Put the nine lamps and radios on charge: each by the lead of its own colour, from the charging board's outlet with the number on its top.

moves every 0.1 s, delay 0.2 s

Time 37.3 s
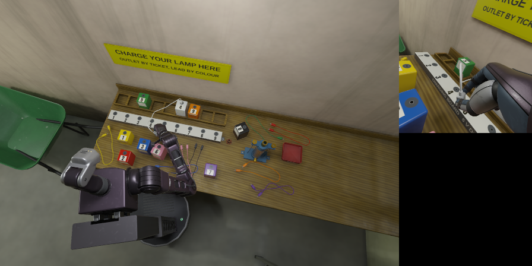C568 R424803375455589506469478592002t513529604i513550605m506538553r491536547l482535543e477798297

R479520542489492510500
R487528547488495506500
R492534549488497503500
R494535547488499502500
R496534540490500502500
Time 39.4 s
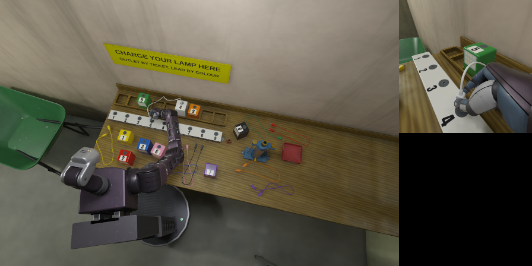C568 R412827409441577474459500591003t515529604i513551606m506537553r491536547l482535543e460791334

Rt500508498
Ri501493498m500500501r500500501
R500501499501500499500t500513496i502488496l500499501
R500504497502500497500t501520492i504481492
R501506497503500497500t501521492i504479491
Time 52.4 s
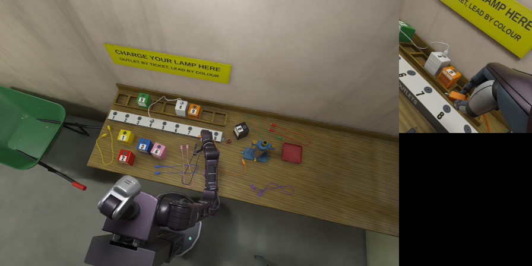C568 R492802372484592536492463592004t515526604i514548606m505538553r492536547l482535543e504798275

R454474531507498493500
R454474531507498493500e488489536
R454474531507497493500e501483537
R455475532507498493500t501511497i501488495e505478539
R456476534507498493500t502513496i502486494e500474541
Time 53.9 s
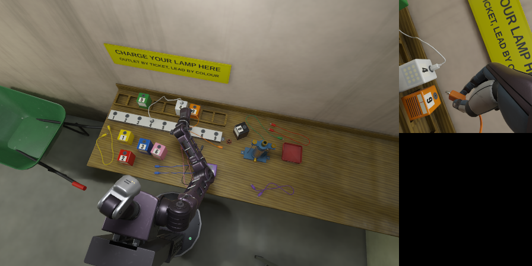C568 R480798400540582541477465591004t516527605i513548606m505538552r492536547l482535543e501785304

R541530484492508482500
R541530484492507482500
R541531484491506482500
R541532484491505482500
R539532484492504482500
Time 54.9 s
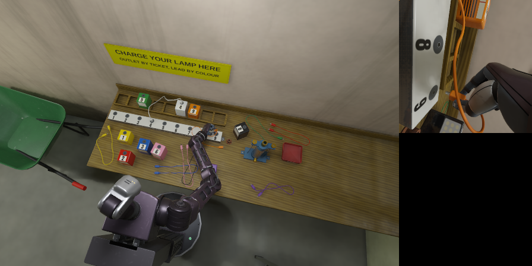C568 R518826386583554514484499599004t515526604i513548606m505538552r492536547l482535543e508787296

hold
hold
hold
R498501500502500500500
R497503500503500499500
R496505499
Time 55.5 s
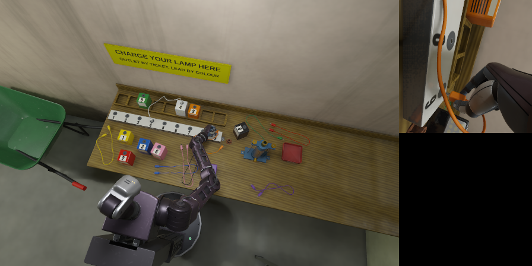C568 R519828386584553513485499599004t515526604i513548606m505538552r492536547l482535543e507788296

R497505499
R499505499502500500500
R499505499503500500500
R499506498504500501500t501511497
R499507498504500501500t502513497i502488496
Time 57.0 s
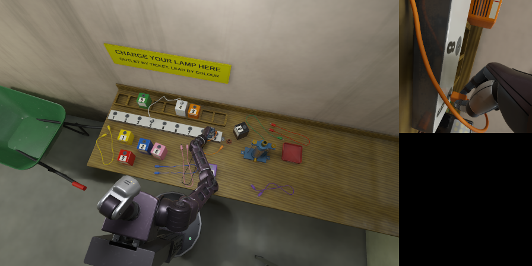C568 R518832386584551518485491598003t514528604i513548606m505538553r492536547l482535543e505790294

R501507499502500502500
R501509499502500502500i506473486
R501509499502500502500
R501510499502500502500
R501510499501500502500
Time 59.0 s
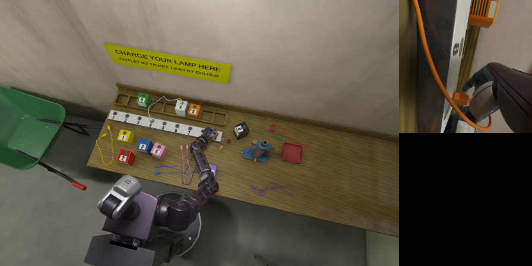C568 R518834386582553521485485598018t512518604i513561605m505536559r492534552l482533547e506790293

R481484495497494499500r500500502l500500501
R474470495493490500500m500500501
R473458496490487501500r500500502l500500501
R480448501488487504500l500500501
R491444506486489507500l500500501e527472515
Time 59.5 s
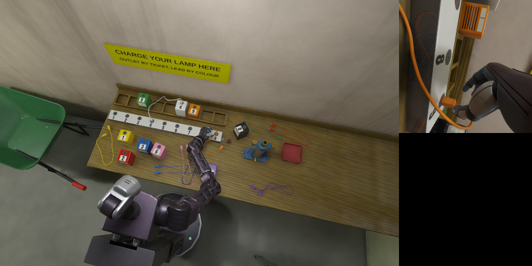C568 R509823384579555526473493596017t512519604i513560605m505536562r492534555l482533548e511789291

R502445509485490509500
R509448508484490509500l501500501
R514458502486488507500
R516468496488485504500
R517482489492482502500
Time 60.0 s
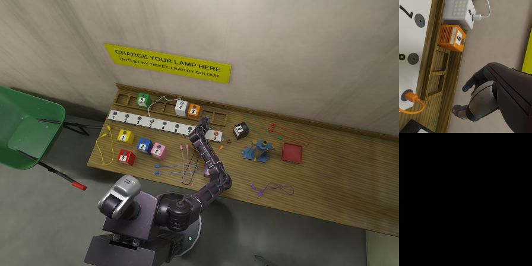C568 R511798387566571525452513587017t513519604i513560605m505536562r492534556l482533550e523774298

R517490485495481500500
R517496483497480500500
R517497482497480500500
R516496483497480500500
R516495483497480500500
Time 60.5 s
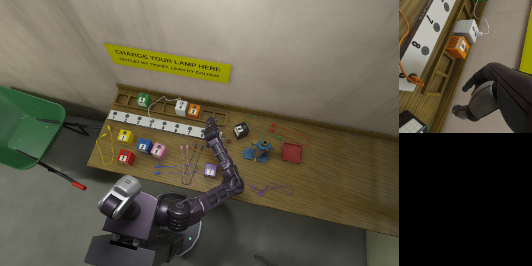C568 R519794381556573538429519568017t513519604i513560605m505536562r492534556l483533550e536764289

R516494484497480500500
R516495483497480501500
R514505482498481502500
R512518480499482503500
R508536481501487503500
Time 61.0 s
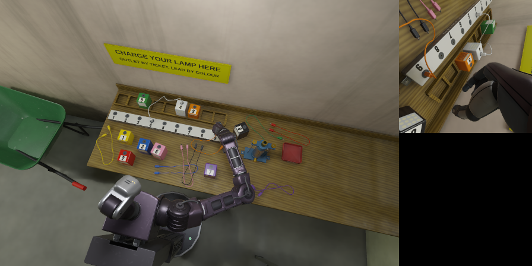C568 R527793373540576551410521539017t513519604i513560605m505536562r492534556l483533550e544756280

R503549484503493504500
R498557487505499504500
R496557489505502504500
R495558490506505505500
R494556491506508506500
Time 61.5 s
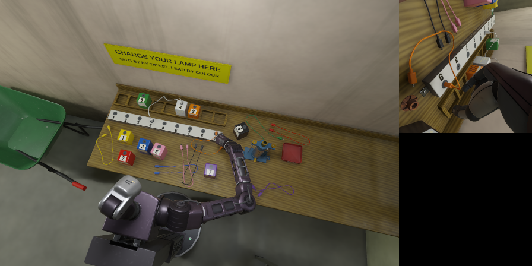C568 R528816366529575559406513530017t513519604i513560605m505536562r492534556l483533550e543764271

R495548492505510505500
R496535495504511505500
R497520498503510504500
R498510499502508503500
R498503500501505501500
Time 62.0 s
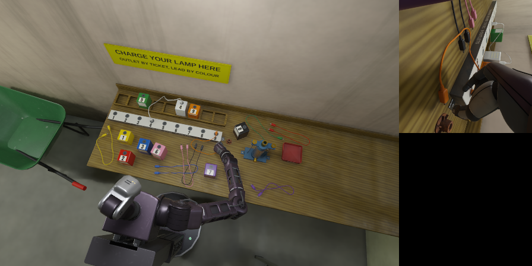C568 R527837363532573560411501546017t513519604i513560605m505536562r492534556l483533550e536775268

hold
hold
hold
R499504500
R500509500500501500500
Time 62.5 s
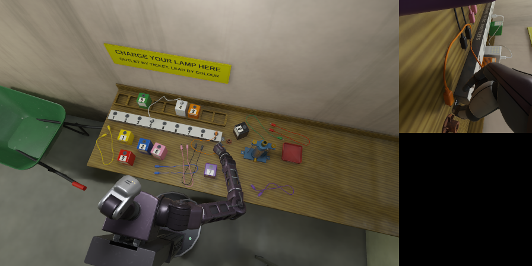C568 R527838363534573559413500549017t513519604i513560605m505536562r492534556l483533550e536776268

R500513500
R499513500
R498511499
R499506499
hold
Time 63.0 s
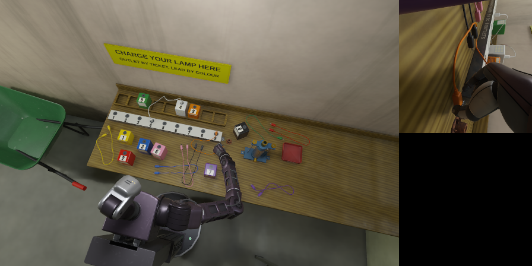C568 R527843363534573559413500550017t513519604i513560605m505536562r492534556l483533550e533779268

R499500500
R499500500
Rt500505500i500495500
hold
Rt500505500i500495500
Rt500504500i500495500
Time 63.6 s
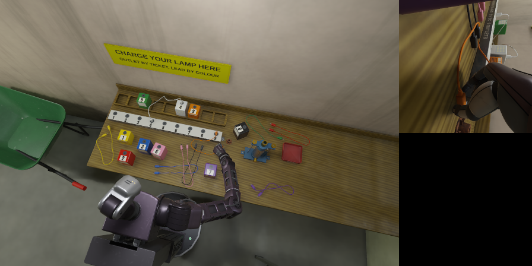C568 R527844363534573559413500550012t513522605i513557605m505536562r492534556l483533550e532780269

Rt500504500i500495500
Rt500504500i500495500
Rt500504500i501495500
hold
Rt500507498i501492498r500500499
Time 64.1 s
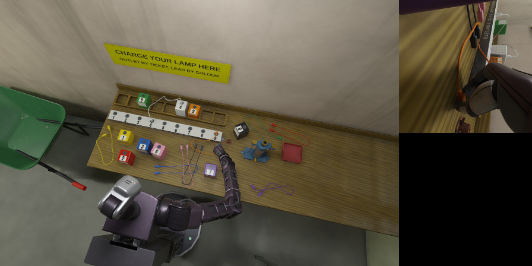C568 R527844363534573559413500550005t513527605i513551606m505536562r492534556l483533550e532780269

Rt501515495i502485494m500500498r500500497l500500498
Rt502521491i503480490m500500497
Ri504481491
Rt503521492i503479491m500500497r500500498l500500498
Rm500500497r500500498
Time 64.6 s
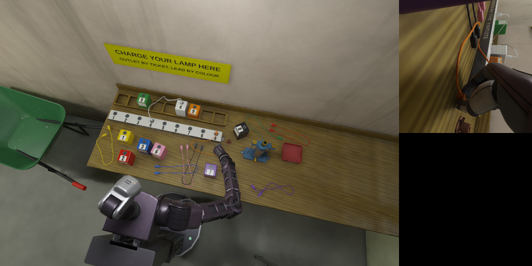C568 R527844363534573559413500550001t511529604i516549605m505536560r492534553l482533548e532780269

Rt505521492i504480492r500500498l500500498
hold
Rm500500497r500500498l500501498
R499497500500501500500
R499487500500502501500e511488500
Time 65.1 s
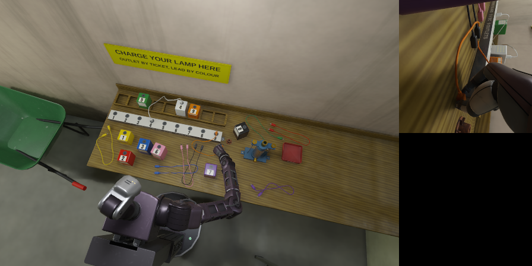C568 R527844363534573559413500550002t512528604i513549605m505536556r492534551l482533546e532780269

R500474501499504504500i504480491m500501498r500501498l500501498
R503462502497507508500
R504456503495511512500
R505455504495513514500
R505458503496514516500t505522491r499501499
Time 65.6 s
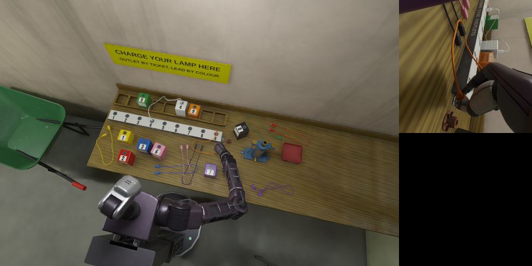C568 R529831364532578553419494558003t512528604i513549605m506538553r492534548l482535543e539771268

R505459503497513516500
R506460503497513517500
R506459504498512517500
R506459504499512517500
R506459503500512517500
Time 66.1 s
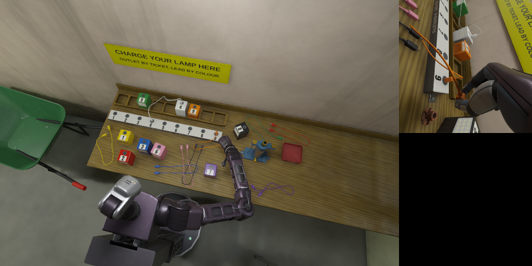C568 R532811365520589542438478575003t513528604i513549605m506538553r491535547l482535543e544764266

R507458502501512517500
R507457502502511517500
R507456503503511517500
R507456503505511517500
R507457502506511517500
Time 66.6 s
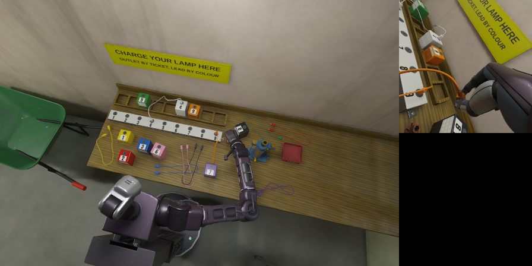C568 R535788367499591541465461585003t513528604i513549605m506538553r491535547l482535543e547757264

R506463501506509514500
R504470501505506511500
R501482501503503506500
hold
hold
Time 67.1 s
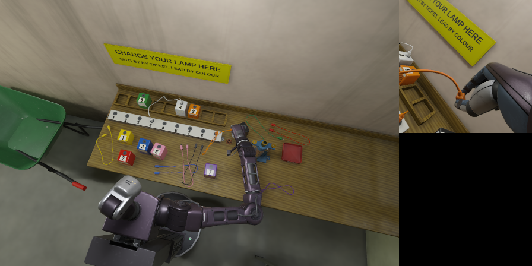C568 R538774368487587548483450585003t513528604i513549605m506538553r491535547l482535543e549752261

R499500500
hold
hold
hold
B503500500
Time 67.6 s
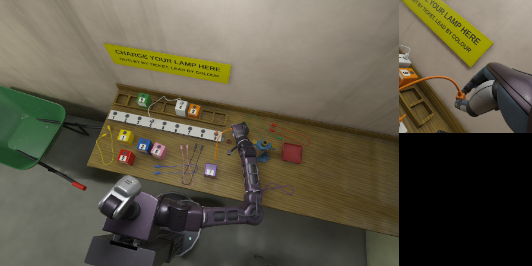C568 R538774368487586549483450585003t513528604i513549605m506538553r491535547l482535543e549752261

B513500500
B528500499
B542501498
B551501498
B551501499
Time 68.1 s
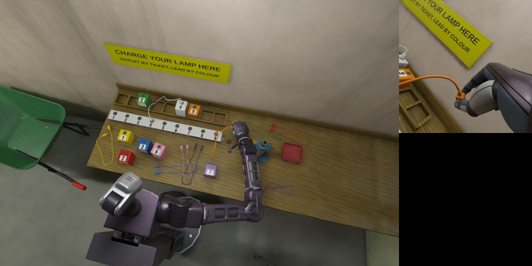C568 R540773376488586549484449585003t513528604i513549605m506538553r491535547l482535543e551752271

B544500499
B533500499
B516500499
hold
hold
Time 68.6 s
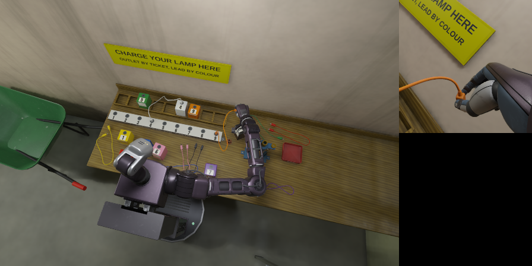C568 R544774398487587548484450585003t513528604i513549605m506538553r491535547l482535543e555751289

hold
hold
hold
hold
hold
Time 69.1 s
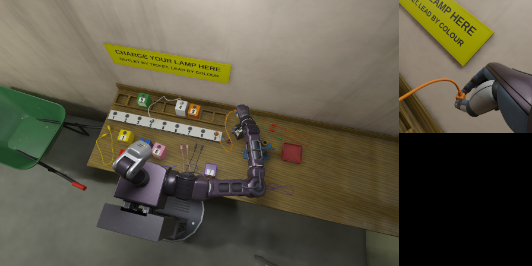C568 R544774396488587549484450585003t513528604i513549605m506538553r491535547l482535543e555752289

hold
hold
hold
hold
hold
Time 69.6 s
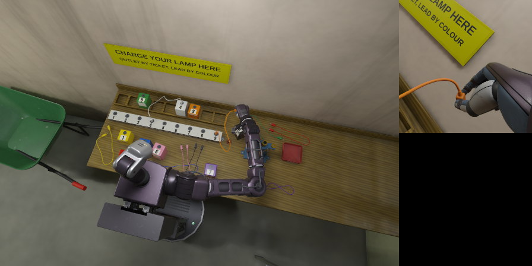C568 R544774396488586549484450585003t513528604i513549605m506538553r491535547l482535543e555752289

hold
hold
R510498505498502502500
R522496511496503504500
R532496518493506507500
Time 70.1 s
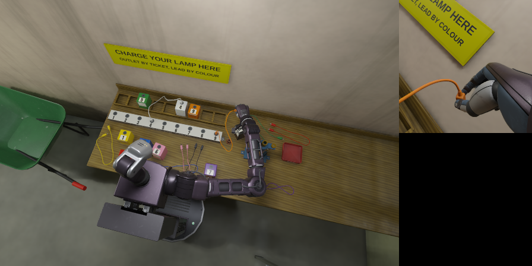C568 R547774397487587547486451586003t513528604i513549605m506538553r491535547l482535543e555752290

R531498523491508510500
R511506524491509512500
R485515523491510513500
R464521520492510513500
R455522518493510512500
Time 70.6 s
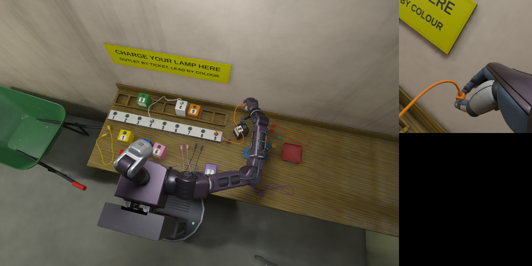C568 R553776407477590537504462593003t513528604i513549605m506538553r491535547l482535543e551756305

R450524516494510512500t503521492r500501500
R450525516495510512500
R450525515496510513500
R450525515496510513500
R451525515497510514500
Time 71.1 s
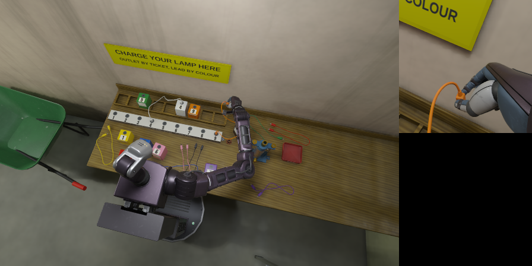C568 R529788415464587533526476593003t513528604i513549605m506538553r491536547l482535543e544765312

R450526515497511514500
R450525515498511514500
R450526515499511513500
R452527514499512513500
R452528514500512513500
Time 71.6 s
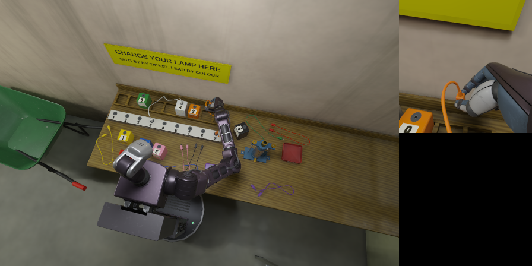C568 R505801422451579536546489588003t513528604i513549605m506538553r491536547l482535543e529779320

R457526512500511512500
R464524510501509510500
R477520506501506507500
R486518502
R494510501500501501500
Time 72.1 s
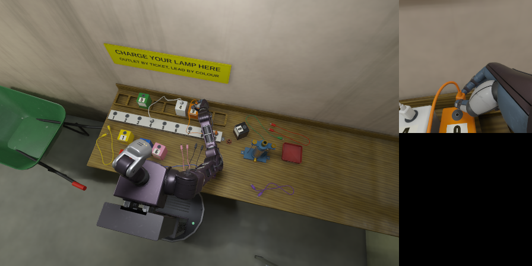C568 R486813428443569545561499579003t513528604i513549605m506538553r491536547l482535543e510790323

R497504500500501500500
hold
R499499499
hold
R500500499499500500500
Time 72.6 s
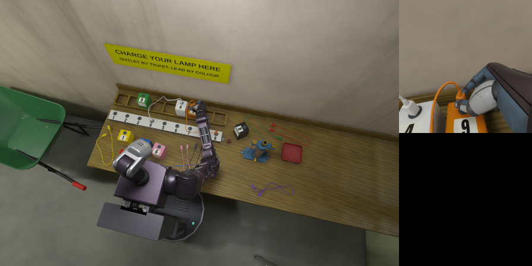C568 R484816428443568546563500578003t513528604i513549605m506538553r491536547l482535543e508791323

R500503500497500499500
R500504500496500499500
R499505500
R498504500500500500500
R498505499502500499500
R498506498503500497500
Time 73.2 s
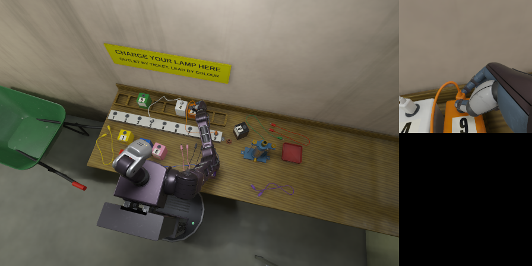C568 R485818428444570543563502578003t513528604i513549605m506538553r491536547l482535543e507791324

R498508498503500496500
R498509498502500497500
hold
Rt499520492
hold
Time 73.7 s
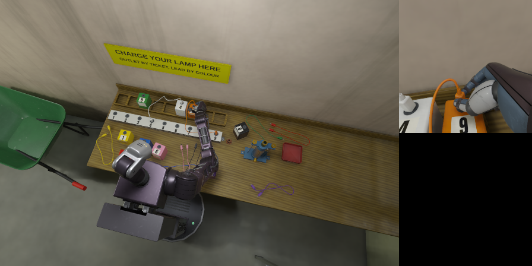C568 R485818428446570547563496578002t516529604i513549605m506538553r491536547l482535543e506792323

hold
R498505500497500501500
R498503500496500502500e505496504
R499501500495500503500t497520492i504479490
R499501500496500503500
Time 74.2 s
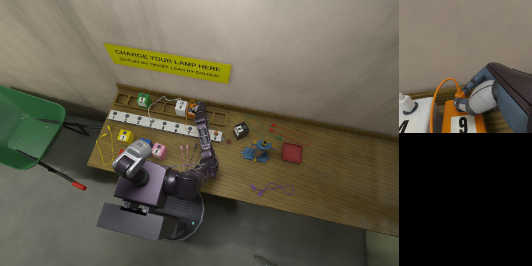C568 R485818428445570546563498578002t516529604i513549606m506538553r491536547l482535543e507791323

hold
R499501499
hold
hold
hold
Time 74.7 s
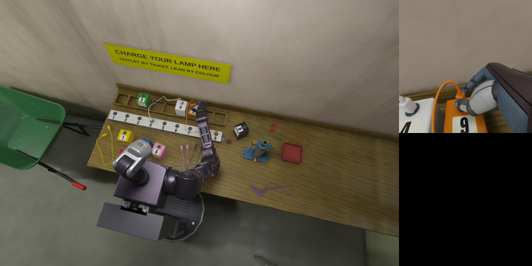C568 R485818428443570544563502578002t513529604i514549605m506538553r491536547l482535543e508790324

hold
R499499500
R499497500
R499495500
R499494500t504520492
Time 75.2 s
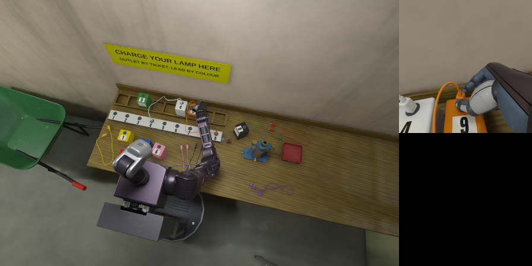C568 R485817428443570543563503578002t511529604i514549605m506538553r491536547l482535543e508790324

R499495499
hold
hold
hold
hold
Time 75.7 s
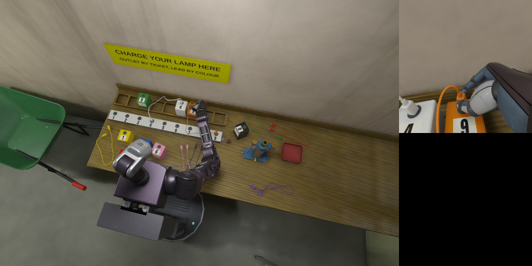C568 R485816428443570543563502578002t510528604i514549605m506538553r491536547l482535543e509790324

Rt506520492
hold
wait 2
Rt506521492i503480491
R498500499
R498502500499500504500
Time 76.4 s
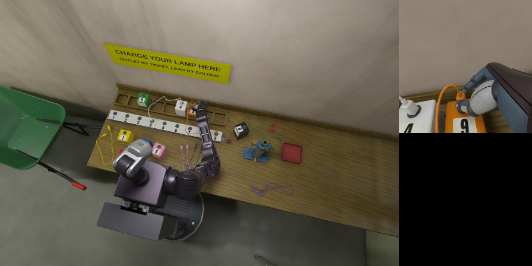C568 R485816428443570543563502578002t511528604i514549605m506538553r491536547l482535543e509790324

R499505501499500507500
R500506501499500506500
R499505500
R498504499501500499500
R497505498503500497500
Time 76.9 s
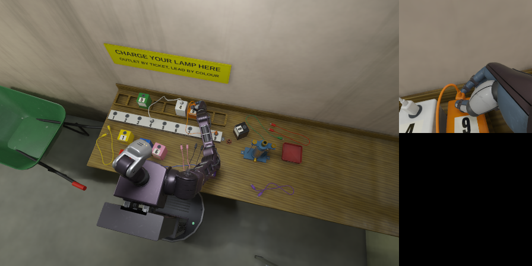C568 R485818428439567542562508578003t513528604i515549605m506538553r491536547l482535543e509790325

R498507498504500496500
R498509498503500496500
hold
R498508499500500499500
hold
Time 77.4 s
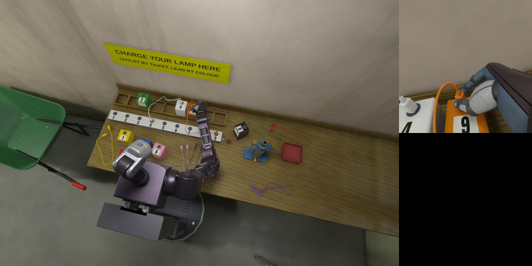C568 R484819428442567546562501578002t515528605i515549605m506538553r491536547l482535543e508791323

hold
hold
hold
R498504499497500501500
R498502500495500503500
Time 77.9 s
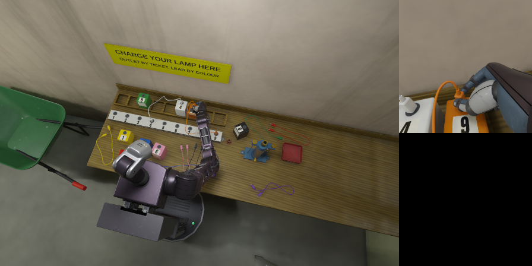C568 R485819428442566547562500578002t516528605i515549605m506538553r491536547l482535543e508792323

R498501500494500503500
R498500500495500503500
hold
hold
hold
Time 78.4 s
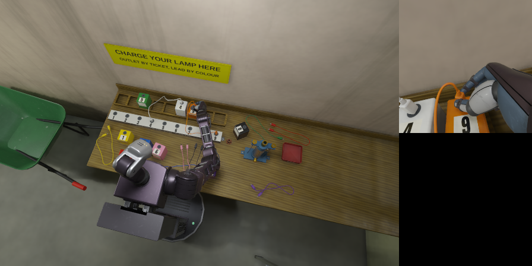C568 R484818428439567543562508578002t514528604i515549605m506538553r491536547l482535543e508790325

R499499499
R499496499
R499494499t505521492
R499493500
R499495500
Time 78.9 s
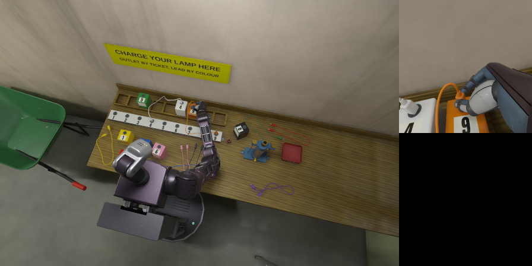C568 R484817428439567542562508578002t514528605i515549605m506538553r491536547l482535543e509790325

hold
hold
hold
R499502499502500494500
R499505499503500490500
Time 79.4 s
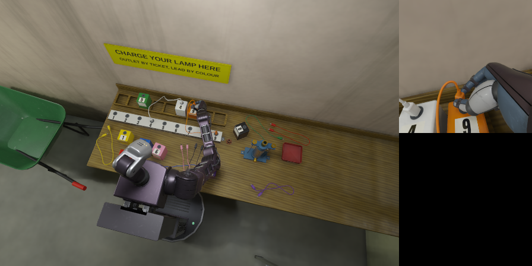C568 R484816428439567542562508578003t516528605i515549605m506538553r491536547l482535543e509790325

R498506499503500491500
R499505499
R499505499501500498500
R499506499502500498500
R498508499503500497500
